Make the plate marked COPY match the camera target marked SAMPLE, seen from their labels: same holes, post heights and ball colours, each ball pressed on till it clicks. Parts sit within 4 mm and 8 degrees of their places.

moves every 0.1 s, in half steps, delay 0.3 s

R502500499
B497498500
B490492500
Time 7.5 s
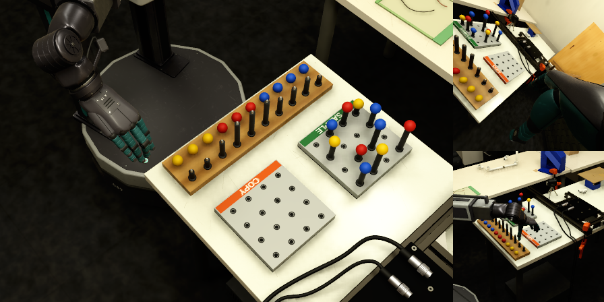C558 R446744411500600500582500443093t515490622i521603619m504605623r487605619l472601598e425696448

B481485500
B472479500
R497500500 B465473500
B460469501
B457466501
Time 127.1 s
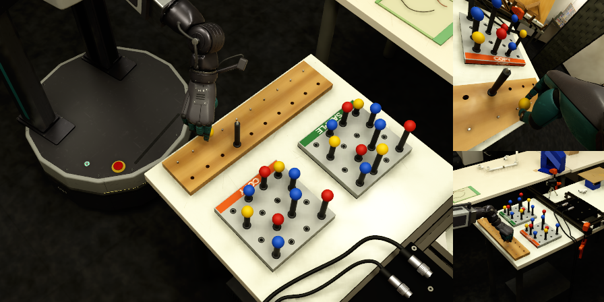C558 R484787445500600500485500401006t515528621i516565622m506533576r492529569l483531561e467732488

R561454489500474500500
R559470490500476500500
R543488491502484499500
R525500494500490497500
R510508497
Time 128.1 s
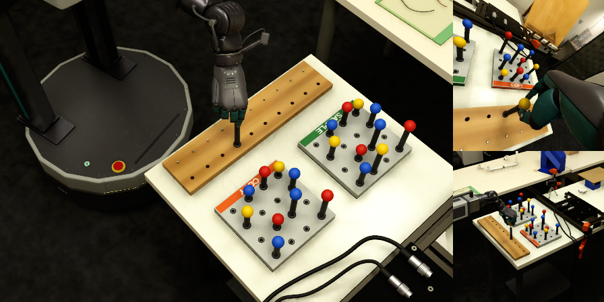C558 R502770442500600500510500401006t515528621i516565622m506533576r492529569l483531561e476718485

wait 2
R499504498
R499508498
R499510498
R500512497
hold
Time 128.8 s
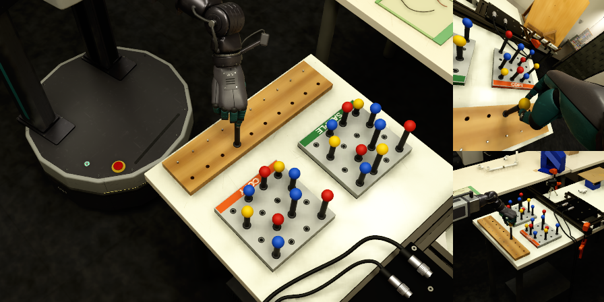C558 R501771442500600500510500401006t515528621i516565622m506533576r492529569l483531561e476718485

hold
R500500500
hold
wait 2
R500502497t501513496i502487497l500500502
R500504497t503524491i504476493l500500501
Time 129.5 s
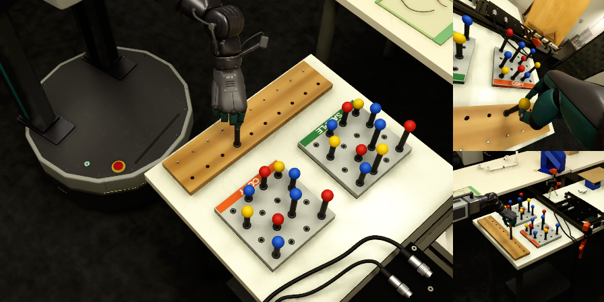C558 R501773442500600500510500401006t515528621i516565622m506533576r492529569l483531561e476720485

R500506500t504532486i506467488m500499498r500500496l501500499
R500506500i505467487m500499496l501500498
R502510499r500500496l501500497
R500514497t504531485m500500496r500500496
R502516499
R502518499
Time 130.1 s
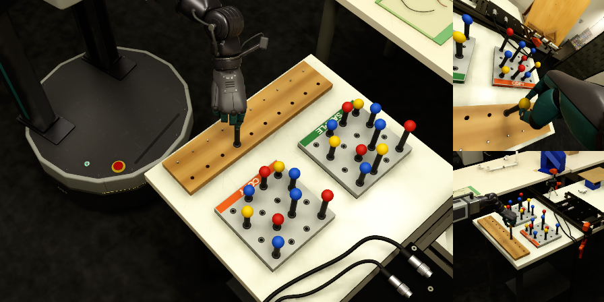C558 R501773442500600500510500401004t515530621i516564622m507533573r492529567l483531559e476720485

R502518499
R502514499
R502498499
R502482499
R502480499
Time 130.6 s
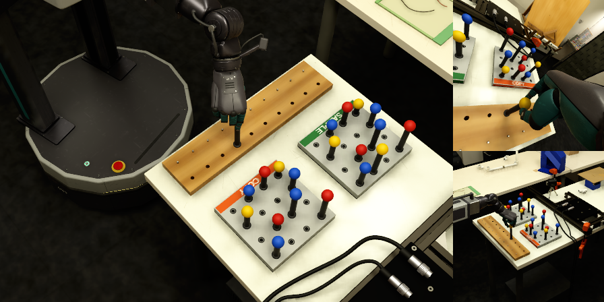C558 R501774442500600499510499401003t515530621i516564623m507533570r492529565l483531557e476721485

R500486500
hold
R499498498
hold
hold
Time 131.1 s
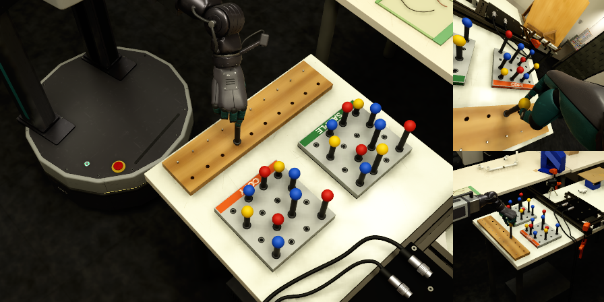C558 R501771442500600500510500401004t515530621i516564623m507533570r492529565l483531557e476718485

R502494499t504528488i504470489r500500498l501500500
R502482499t503522491i503476492
R502464496t503518494i502481495
R506446488t502515495i502484496
R514432468t501513496i502486497
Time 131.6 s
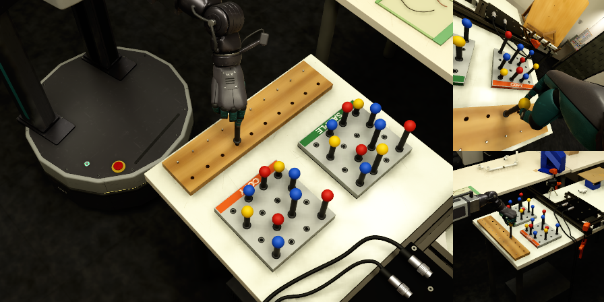C558 R501770442500600500510500401004t515530621i517564623m507533570r492529564l483531557e476718485

R523424447t501513496i501489497
R532432428t501512497i501491498
R539446416t501511497i501491498
R541460409t501510497i501491498
R543470408i501491498
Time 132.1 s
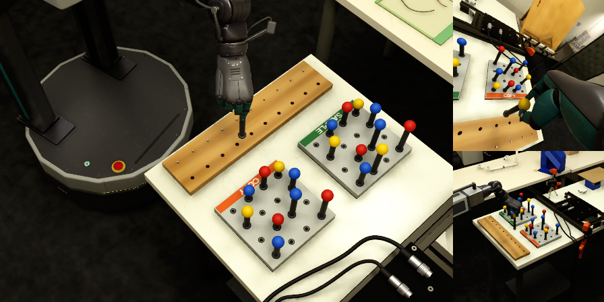C558 R505753434500600500510500401005t515528621i516564622m507533570r492529564l483531557e479705479

R542476404
R544482403t500509497i501491498
R545492402
R544502403i501492499
R543516405
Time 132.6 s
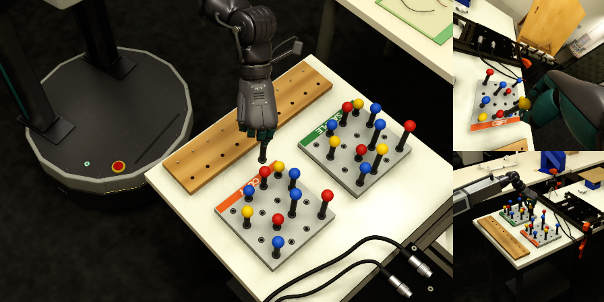C558 R516744409499600501510501401005t515528621i515564622m507533570r492529564l483531557e491696456

R541532409
R535556421t501508498
R529574438
R520584459
R511582477
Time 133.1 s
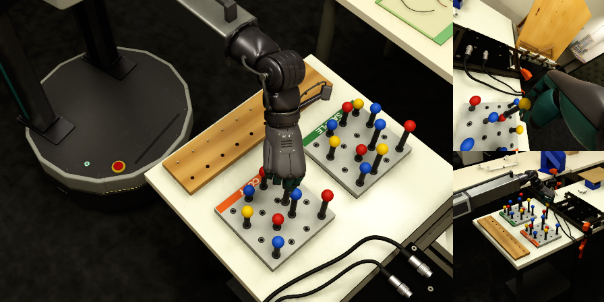C558 R527747384499600501510501401005t514529621i515565623m507533570r492529564l483531557e503697431

R503562490
R500540497
R498522501
R500512503
R500504500
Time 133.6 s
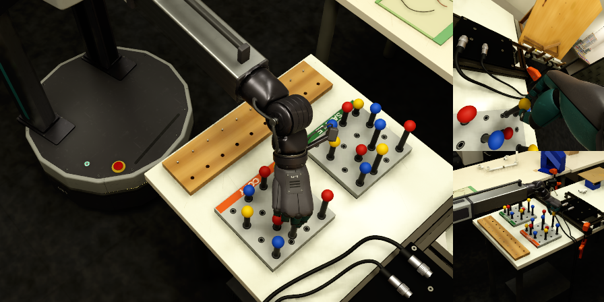C558 R531766376500600500510500401005t514528621i515564622m507533570r492529564l483531557e508714421

R500502500
R500502500
hold
hold
hold
